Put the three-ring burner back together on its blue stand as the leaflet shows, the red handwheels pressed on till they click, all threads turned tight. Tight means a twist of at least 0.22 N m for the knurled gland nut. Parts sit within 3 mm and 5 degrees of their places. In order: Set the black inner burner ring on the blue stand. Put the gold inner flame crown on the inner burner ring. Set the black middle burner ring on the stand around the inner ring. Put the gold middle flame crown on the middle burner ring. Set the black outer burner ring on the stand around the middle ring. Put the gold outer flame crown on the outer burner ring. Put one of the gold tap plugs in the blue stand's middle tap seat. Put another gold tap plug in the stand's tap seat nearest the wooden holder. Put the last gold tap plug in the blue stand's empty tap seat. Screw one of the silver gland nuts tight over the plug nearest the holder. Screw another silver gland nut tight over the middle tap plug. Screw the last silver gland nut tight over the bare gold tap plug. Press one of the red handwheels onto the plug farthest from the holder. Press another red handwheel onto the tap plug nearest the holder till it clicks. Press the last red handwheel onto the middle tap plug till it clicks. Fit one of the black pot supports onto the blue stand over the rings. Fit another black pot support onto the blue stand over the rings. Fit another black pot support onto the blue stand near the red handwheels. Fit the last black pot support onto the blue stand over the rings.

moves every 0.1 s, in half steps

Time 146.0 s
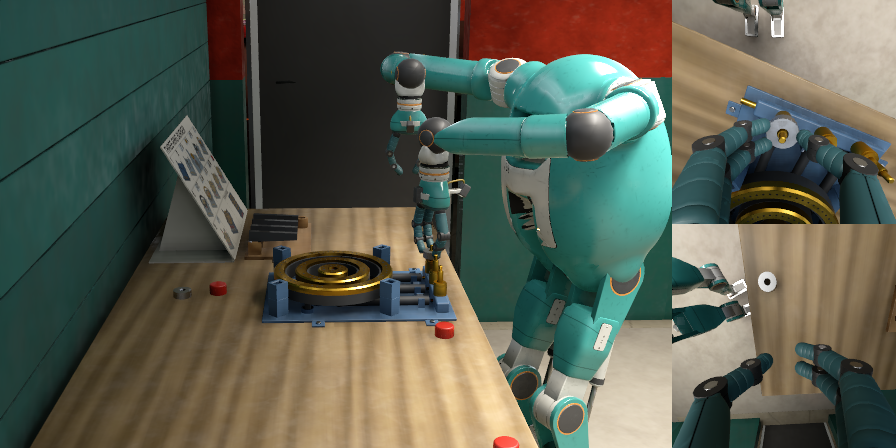C516 R543621785500600500400500497024t500479646i512520646m488519647e542568860 L548639679500600501536501407026t500522645i512477646m488480646e610573638

L501510502
L500512500
L500512500
L500512500
L500510500
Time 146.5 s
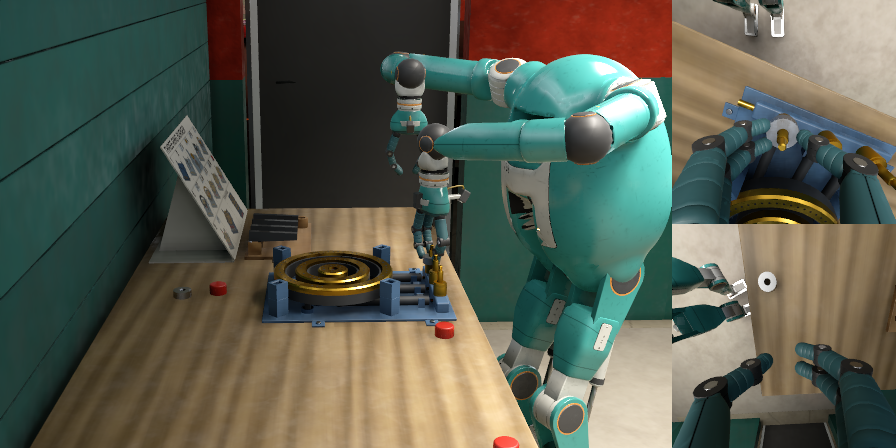C516 R543622785500600500400500497024t500479646i512520646m488519647e542568860 L548642679499600501536501407026t500522645i512477646m488480646e610575638

L500512500
L500500500t500481493i500517495m500513496
hold
hold
Li500517494
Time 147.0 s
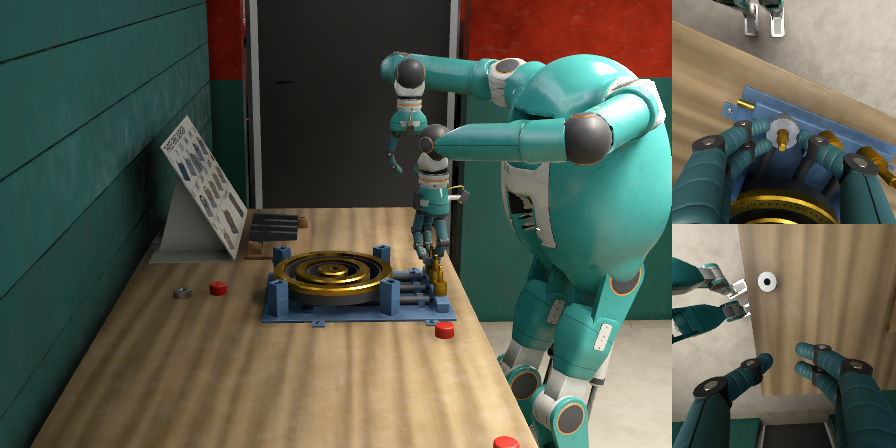C516 R543622785500600500400500497024t500479646i512520646m488519647e542568860 L547642679500600501536502407026t500522645i512478646m488480646e610575638

hold
hold
L501500502497542499500t500484494i500514495m500509497
L504500503496586500500t500484495
L504500503497604499500t500483494i500515495m500510497
L503500501497606499500t500481493i500517495m500513496
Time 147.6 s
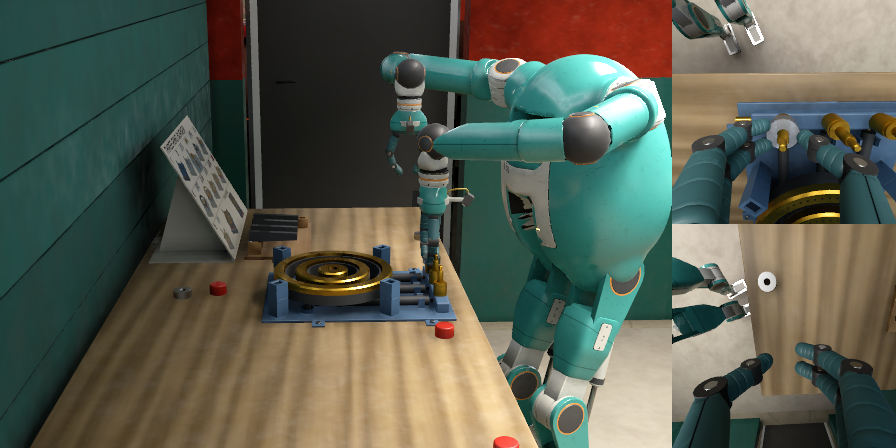C516 R543622785500600500400500497024t500479646i512520646m488519647e542568860 L547642679499600500497500400026t500523645i512478646m488480646e609575639

L503500501500608500500t500478491i500518494m500514495
L502500499500608500500t500477490i500519493m500515495
L502500499500606500500
L502500499498606501500
L503500496498606501500
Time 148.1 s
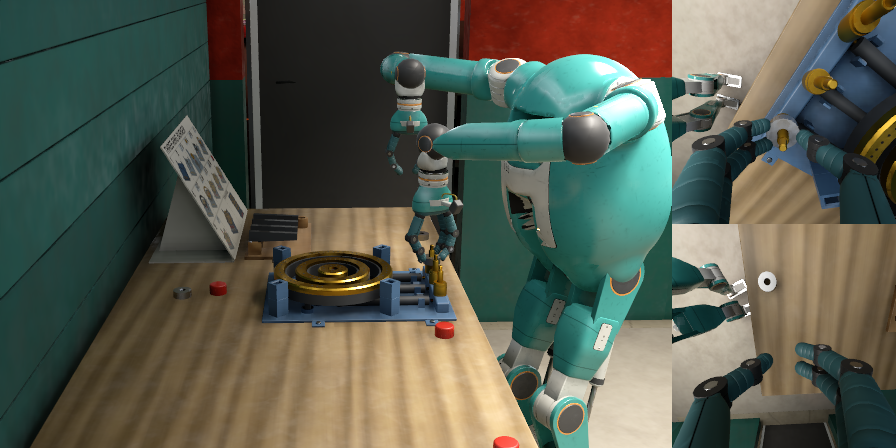C516 R543622785500600500400500497024t500479646i512520646m488519647e542568860 L547642680499600500411500455026t500522645i512478646m488481646e609575639

L501500497498606501500
L501500497498606501500e500492500
L500500496500606500500
L500500496500606500500
L498500496498606501500
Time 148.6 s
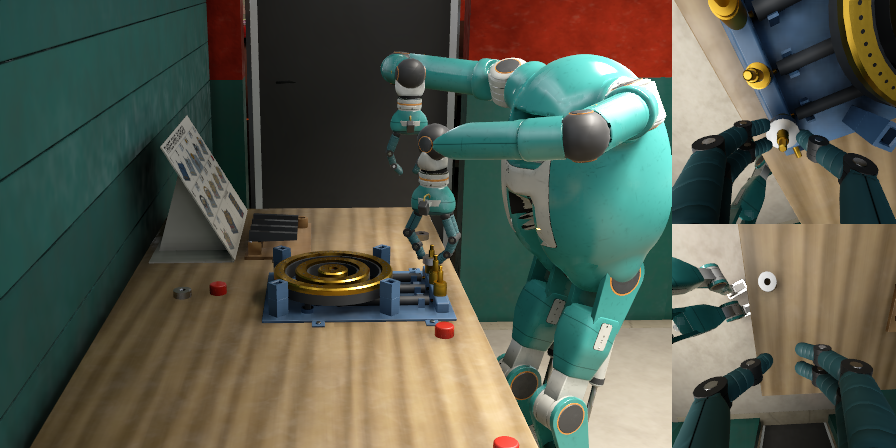C516 R543621785500600500400500497024t500479646i512520646m488519647e542568860 L548642680500600501413500549026t500522645i512478646m488481646e609574639

L498500496499606503500
L498500496501606502500
L496500497501606502500
L496500497501606502500
L496500497501606502500
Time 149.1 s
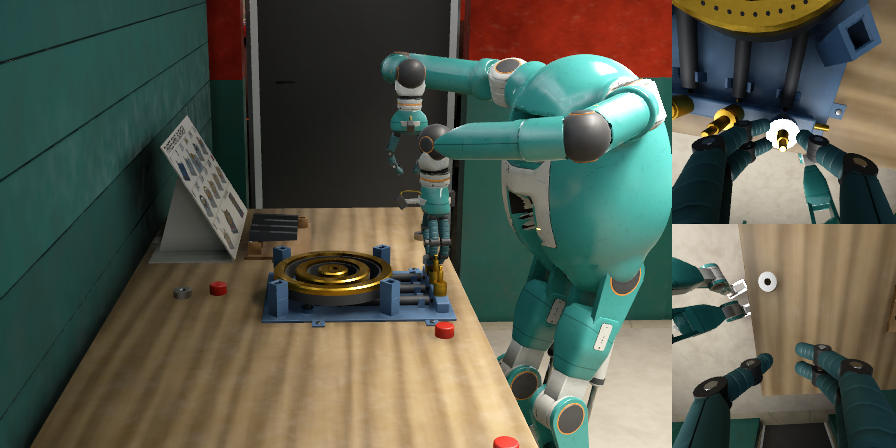C516 R544621785500600500400500497024t500479646i512520646m488519647e542568860 L549642680501600501492499600026t500522645i512478646m488481646e609574638

L496500500499606503500
L496500500499606503500e498492501
L496500500500608500500
L496500500500608500500
L496500502501606502500
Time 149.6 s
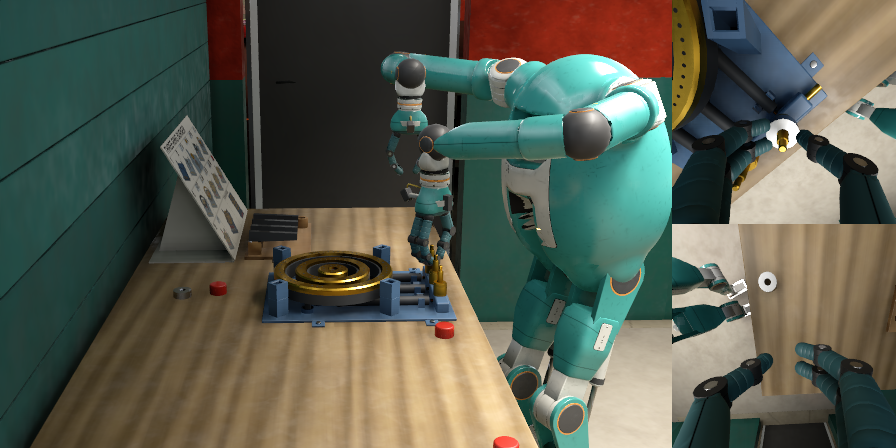C516 R543621785500600500400500497024t500479646i512520646m488519647e542568860 L549642679501600500578500562026t500522645i512478646m488481646e609573639

L496500502503606501500
L497500504502608499500t500483494i500515495m500511497
L497500504500608500500t500494498i500505499m500504499
L497500504500600500500t500501500i500499500m500499500
L500500504500562500500t500502500i500498500m500498500
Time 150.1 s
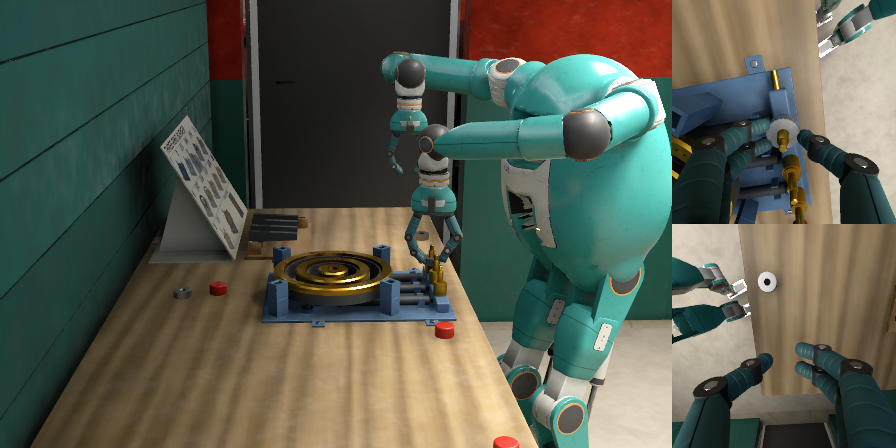C516 R543622785500600500400500497024t500479646i512520646m488519647e542568860 L548642679500600500598500480027t500523645i512477646m488480646e609573639

L502500504500524500500t500503500i500497500m500497500
Li500497500m500497500
Lt500502500i500498500
L500500500500492500500t500501500
L498500501500454500500m500497500
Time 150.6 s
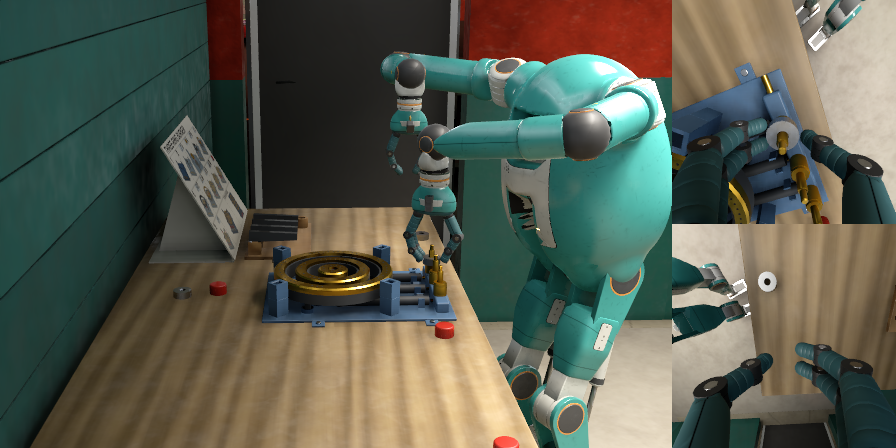C516 R543622785500600500400500497024t500479646i512520646m488519647e542568860 L548642679500600500593499462035t500527645i512474646m488476647e609573639

L498498501500414500500t500501500
L500494500500394500500i500499500e500492500
L500492500500390500500t500501500
L500494500500390500500t500501500
L499498503502390499500
